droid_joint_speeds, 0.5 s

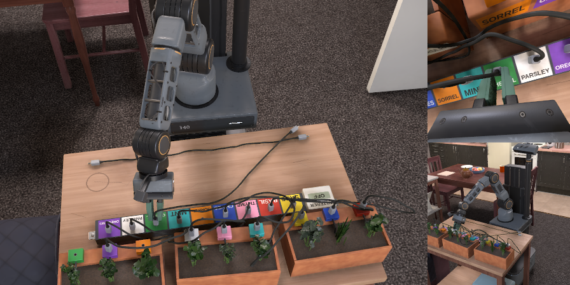R joints 18 22 105 18 22 -27, 582 -145 820, 54 -5 -84, -11 -99 -1, 12. Torso joints 307. Base. Camera 1196 -68 1886, -61 7 -79, 11 99 0

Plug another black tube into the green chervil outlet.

[-0.01, 0.04, -0.02, -0.06, 0.01, 0.06, 1.00, -0.001, 0.000, 0.000, 0.000]
